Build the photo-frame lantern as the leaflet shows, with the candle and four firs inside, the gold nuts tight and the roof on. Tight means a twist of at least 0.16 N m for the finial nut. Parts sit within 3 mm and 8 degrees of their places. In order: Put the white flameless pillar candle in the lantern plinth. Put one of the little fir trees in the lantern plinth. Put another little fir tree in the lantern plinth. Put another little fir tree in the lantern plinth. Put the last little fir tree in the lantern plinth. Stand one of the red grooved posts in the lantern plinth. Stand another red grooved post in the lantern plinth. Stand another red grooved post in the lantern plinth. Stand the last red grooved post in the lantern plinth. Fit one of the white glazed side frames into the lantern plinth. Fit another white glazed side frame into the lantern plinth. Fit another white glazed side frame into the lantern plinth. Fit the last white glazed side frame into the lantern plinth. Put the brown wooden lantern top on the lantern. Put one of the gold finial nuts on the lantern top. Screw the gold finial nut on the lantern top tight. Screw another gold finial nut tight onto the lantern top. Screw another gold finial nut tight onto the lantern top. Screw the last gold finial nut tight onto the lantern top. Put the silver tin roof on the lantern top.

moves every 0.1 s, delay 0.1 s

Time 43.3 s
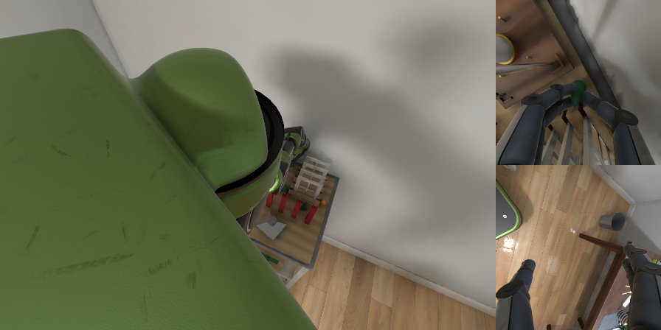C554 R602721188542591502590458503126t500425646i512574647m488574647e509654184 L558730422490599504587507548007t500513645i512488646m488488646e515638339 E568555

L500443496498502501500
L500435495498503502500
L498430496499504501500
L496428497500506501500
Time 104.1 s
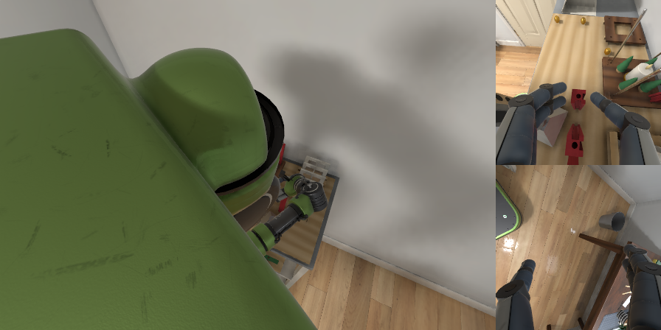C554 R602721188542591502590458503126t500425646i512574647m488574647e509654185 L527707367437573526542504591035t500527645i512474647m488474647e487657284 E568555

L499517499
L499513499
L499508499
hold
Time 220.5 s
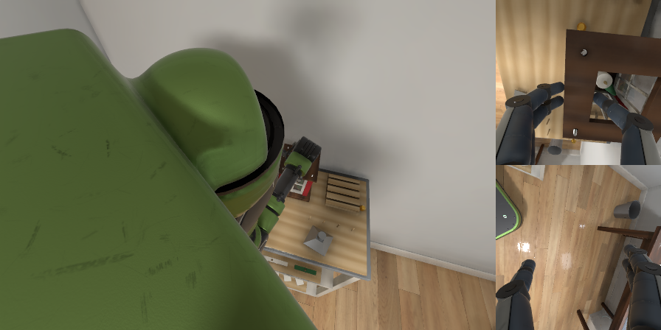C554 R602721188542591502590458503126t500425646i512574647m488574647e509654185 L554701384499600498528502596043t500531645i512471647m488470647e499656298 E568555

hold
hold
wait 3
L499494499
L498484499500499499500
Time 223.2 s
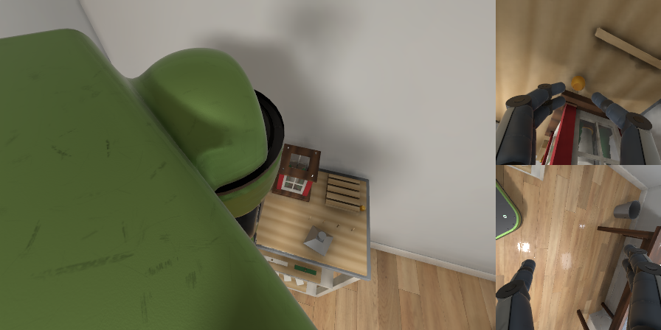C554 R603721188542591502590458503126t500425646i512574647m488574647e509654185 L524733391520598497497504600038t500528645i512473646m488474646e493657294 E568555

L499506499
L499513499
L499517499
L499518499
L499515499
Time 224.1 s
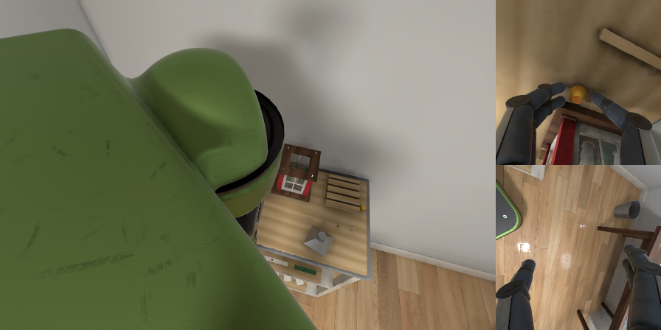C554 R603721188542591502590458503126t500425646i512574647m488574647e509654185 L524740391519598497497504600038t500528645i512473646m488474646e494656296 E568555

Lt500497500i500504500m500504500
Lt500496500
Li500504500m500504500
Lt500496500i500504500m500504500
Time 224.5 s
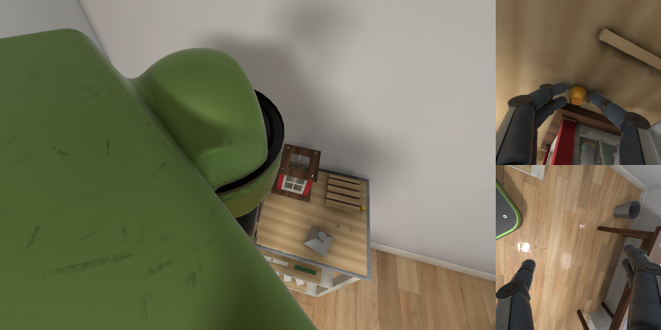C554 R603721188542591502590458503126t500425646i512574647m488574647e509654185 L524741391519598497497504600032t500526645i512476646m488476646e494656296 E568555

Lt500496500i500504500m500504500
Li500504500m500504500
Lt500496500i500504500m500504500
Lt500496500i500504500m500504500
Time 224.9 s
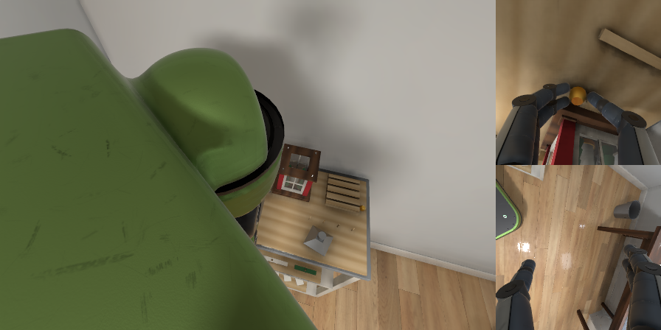C554 R603721188542591502590458503126t500425646i512574647m488574647e509654185 L524741391519598497497504600024t500522645i512480646m488481646e494656296 E568555

Li500504500m500504500
Lt500501500i500504500m500499500
Lt500501500i500499500m500501500
Lt500495499i500503499m500504499
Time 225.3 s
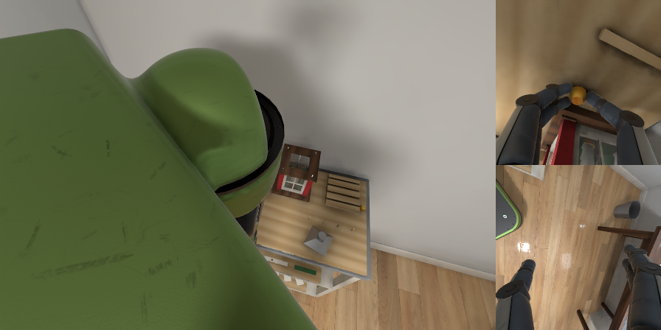C554 R603721188542591502590458503126t500425646i512574647m488574647e509654185 L524741391519598497497504600020t500520645i512483647m488482647e494656296 E568555

Lt500489497i500505498m500508498
Lt500492498m500506498
Li500506498m500507498
Lt500493498i500507498
Lt500492497m500508497
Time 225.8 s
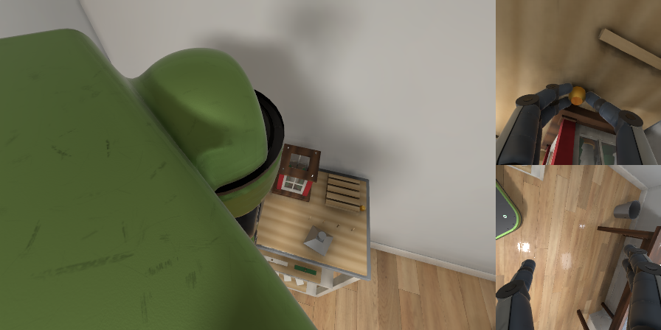C554 R603721188542591502590458503126t500425646i512574647m488574647e509654185 L524741391519598497497504600017t500518645i512483646m488483647e494656296 E568555

L500494499500499500500i500507498m500509497
L500486499
L501474495500497500500
L501463490500495500500
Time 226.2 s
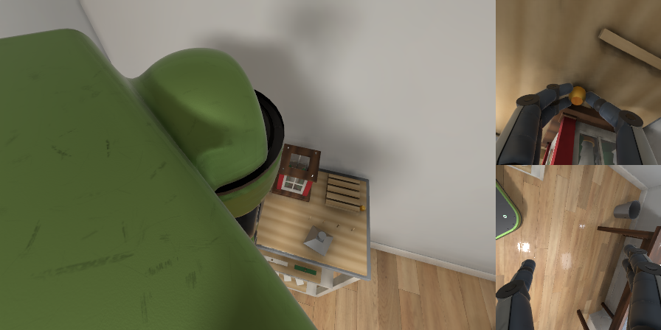C554 R603721188542591502590458503126t500425646i512574647m488574647e509654185 L524739391519598497496504600017t500518645i512484646m488484646e494656295 E568555

L503455480500492500500t500491497i500507498
L505451469500488500500
L508449458500485500500t500490496i500508497m500509497
L510450451500483500500t500488496i500509497m500510497
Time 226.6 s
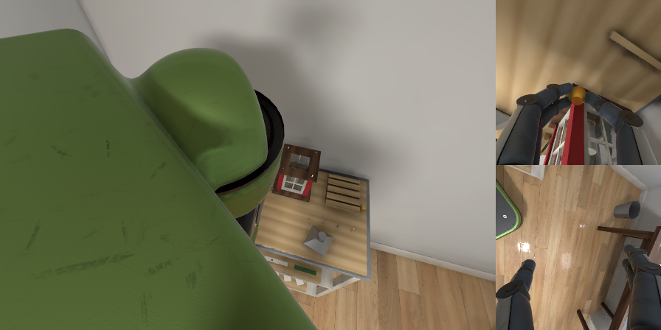C554 R603721188542591502590458503126t500425646i512574647m488574647e509654184 L525725385520598499487504599017t500518645i512484646m488484646e492657288 E568555

L516452449500481500500
L522452452500480500500t500489496m500511496
L532452462499480500500
L541452477499480500500
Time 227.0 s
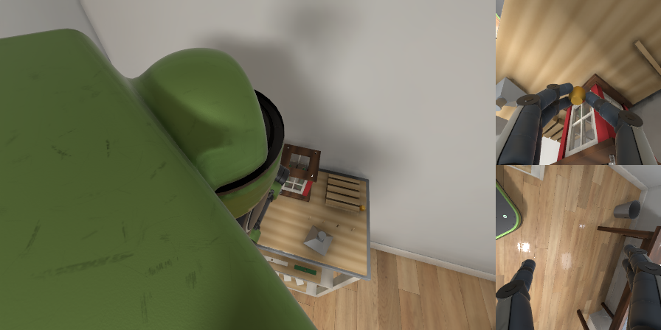C554 R603721188542591502590458503126t500425646i512574647m488574647e509654185 L530710370519598504468503595016t500517645i512484646m488484647e486656276 E568555

L550455493499479500500
L556459508499479500500
L557465518499479499500
L556471524499480499500
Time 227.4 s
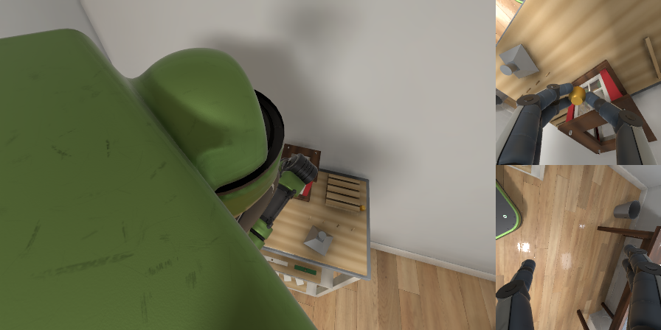C554 R603721188542591502590457503126t500425646i512574647m488574647e509654185 L545696368518598507448503585016t500517645i512484646m488484646e487657282 E568555

L551477525499482500500
L545482524500484500500
L537487520500486500500
L530492516500487500500
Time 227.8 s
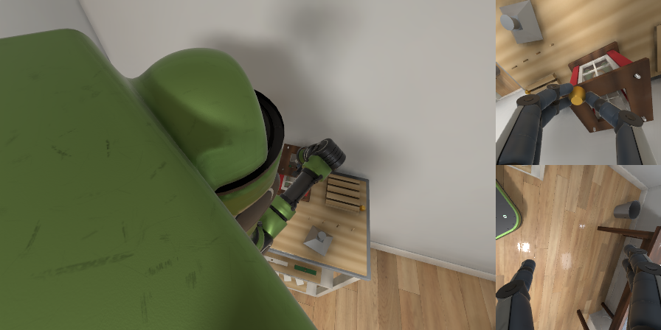C554 R602721188542591502590458503126t500425646i512574647m488574647e509654185 L561689375516598510432504573016t500517645i512484646m488484646e502656297 E568555

L521496511500489500500
L512498506
L505499502500496499500
hold
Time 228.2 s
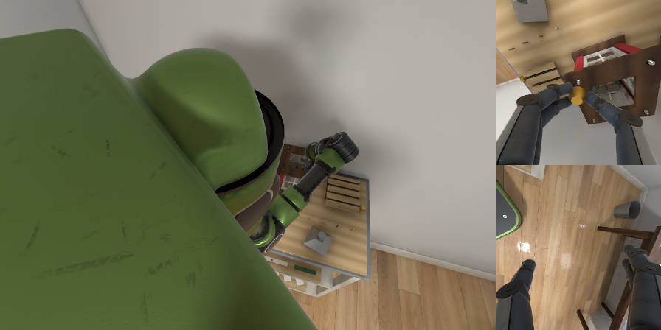C554 R602721188542591502590458503126t500425646i512574647m488574647e509654185 L568688379515598512424504565016t500517645i512484646m488484646e510653304 E568555

hold
hold
L499505500
L500511500
L500514501
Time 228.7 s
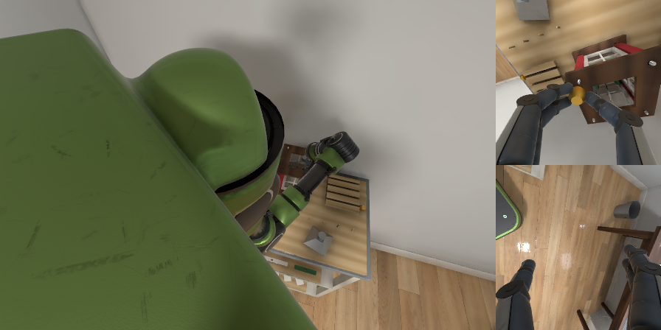C554 R602721188542591502590458503126t500425646i512574647m488574647e509654185 L568688379516598512424504564016t500517645i512484646m488484646e511653305 E568555

L500514500
L499511500500500500500
L499509499
L499506499
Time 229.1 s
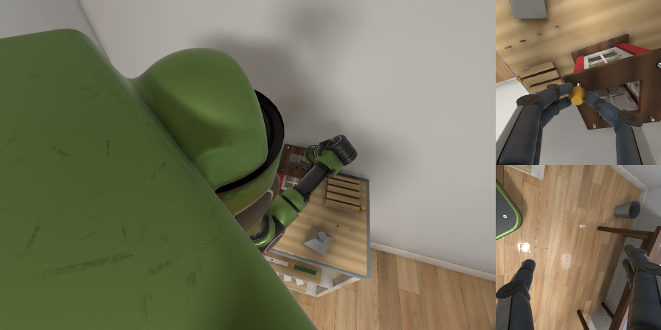C554 R602721188542591502590458503126t500425646i512574647m488574647e509654185 L568693380515598512424504564016t500517645i512484646m488484646e510653304 E568555

L499505499
L499504499
L499504500
hold
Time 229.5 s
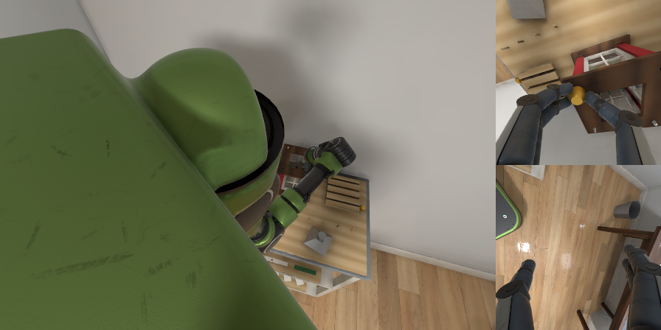C554 R602721188542591502590458503126t500425646i512574647m488574647e509654185 L568695380515598512424504564016t500517645i512484646m488484646e510653304 E568555

hold
hold
Lt500495498i500505498m500505498
Lt500499500i500501500m500501500
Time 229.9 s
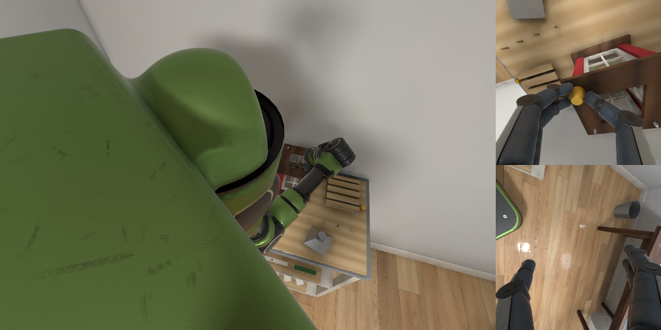C554 R602721188542591502590458503126t500425646i512574647m488574647e509654185 L568696380515598512424504564018t500518645i512483646m488483647e510653304 E568555

Lt500502500i500498500m500499500
Lt500503500i500497500m500497500
Lt500504500i500496500m500496500
L499500499m500496500
Li500497500
Lm500498500
L499499499498498501500t500503500i500496500m500496500
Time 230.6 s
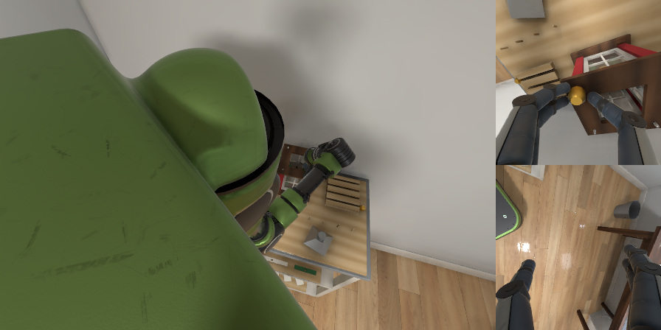C554 R602721188542591502590458503126t500425646i512574647m488574647e509654185 L568696380515598512424504564027t500522645i512479646m488478647e510654304 E568555

L500499499495493503500t500504500
L500499500493489505500i500497500
L501499501492486506500i500498500
L500499501491485507500t500501500m500499500
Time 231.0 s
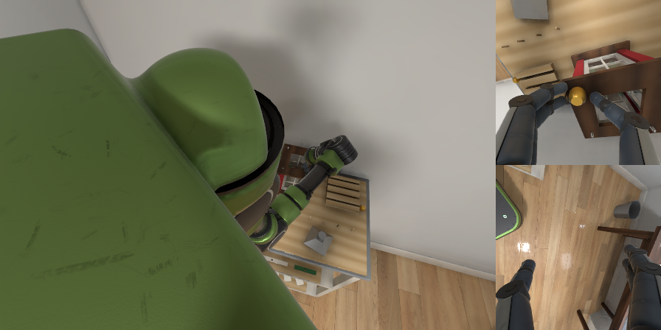C554 R602721188542591502590458503126t500425646i512574647m488574647e509654185 L568696380512599508419505558034t500526645i512475646m488475647e512653306 E568555

L500498500491485507500i500499500
L500498500492487506500
hold
hold
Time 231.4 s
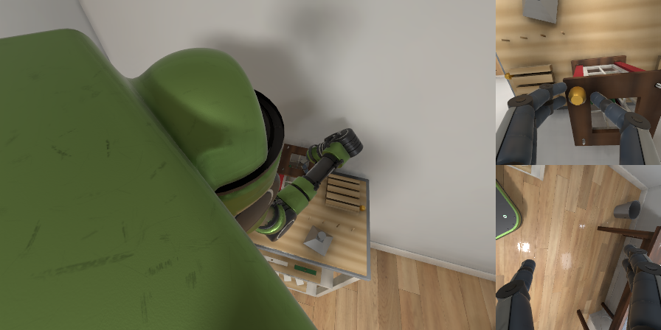C554 R602721188542591502590458503126t500425646i512574647m488574647e509654184 L568696379504600500411503545035t500527645i512474646m488474647e518649312 E568555

hold
Lt500492500i500508500m500509500
L499499499t500489500i500512500m500512500
Lt500489500
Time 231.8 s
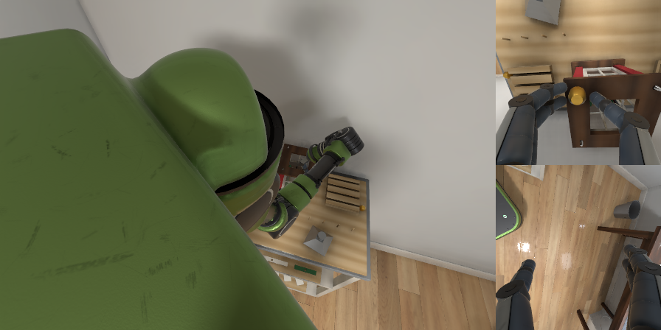C554 R602721188542591502590458503126t500425646i512574647m488574647e509654185 L568696380503600499410503543029t500523645i512477647m488478647e520649314 E568555

Lt500497499i500503499m500503499
Lt500495498i500503498m500504498
Lt500493496i500505497m500505497
Lt500493497
Lt500492497i500506498m500506498
Lt500493498
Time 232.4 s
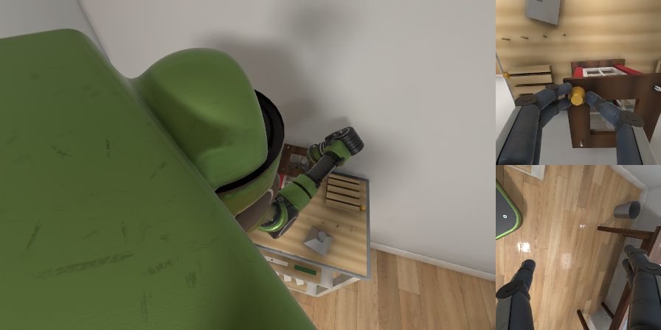C554 R602721188542591502590458503126t500425646i512574647m488574647e509654184 L568696380503600499410503543017t500518644i512483646m488484646e520649314 E568555

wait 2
L499498500500523500500
L498498502500546500500
L499498502500566500500
L500498503500574500500
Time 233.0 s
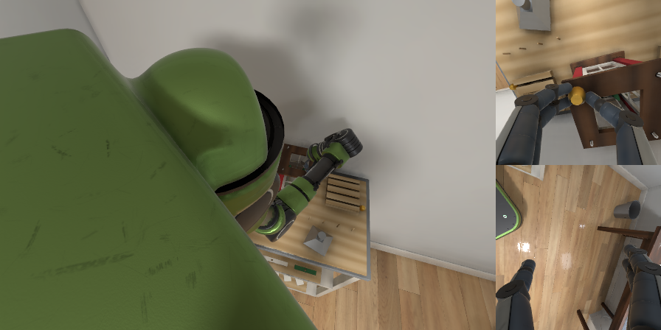C554 R602721188542591502590458503126t500425646i512574647m488574647e508654184 L568696380503600497424504565017t500518644i512482646m488484646e518650312 E568555

L501498503501576500500
L501498503501577499500
L501499501501577499500
L501499500502570499500t500496499i500506499m500505499
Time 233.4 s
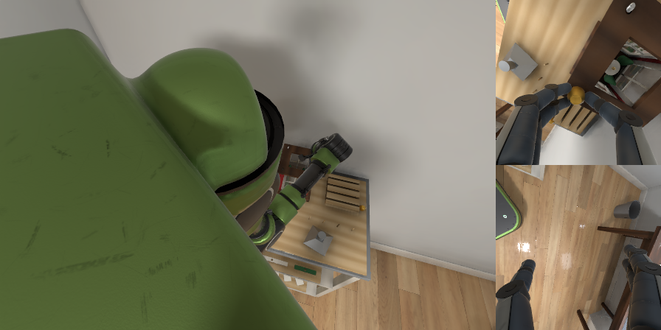C554 R602721188542591502590458503126t500425646i512574647m488574647e509654185 L569696380499600495496505600017t500517644i512482646m488483646e510653306 E568555

L500498500502531499500t500499500i500502500m500502500
L500497501502485499500t500501500i500499500m500499500
L498497501500448499500t500503500i500498500m500498500
L498498501500430499500t500500499i500501499m500501499
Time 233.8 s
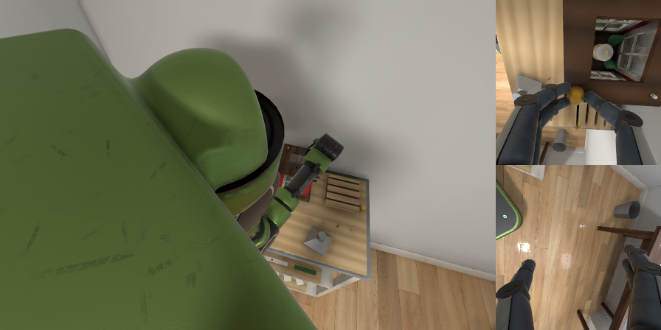C554 R602721188542591502590458503126t500425646i512574647m488574647e509654185 L569695381499600497526504597020t500518645i512480647m488481647e506654303 E568555

L497499500500424500500t500501500i500500499m500501499
L497499499501422501500t500498501i500501500
L497500498501421501500i500501500
L498500497501425501500t500497501i500499500
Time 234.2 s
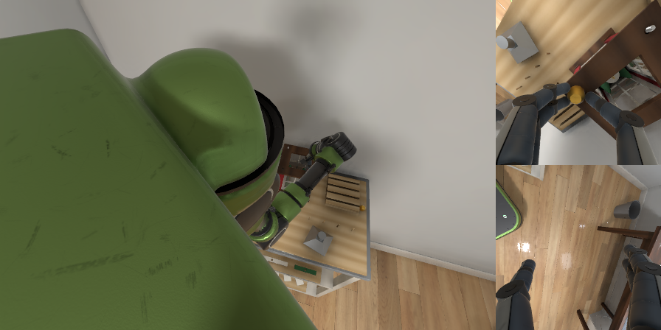C554 R602721188542591502590458503126t500425646i512574647m488574647e509654185 L568695380503600496449504586021t500518645i512480646m488481646e513652308 E568555

L498500497500445501500t500499500i500501500
L498499498500472502500t500496498i500503499m500503499
L498498499500510501500t500493497i500506499m500505499
L498497500500541501500t500492497i500507498m500506498
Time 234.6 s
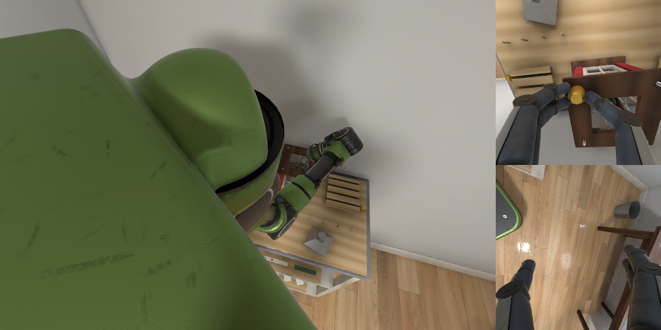C554 R602721188542591502590458503126t500425646i512574647m488574647e509654184 L568696380503600499412504547019t500517645i512480646m488482646e519649313 E568555

L499497500500562500500i500507498
L500497501500572500500i500507498m500505499
L500497501501576500500
L501498501501577500500
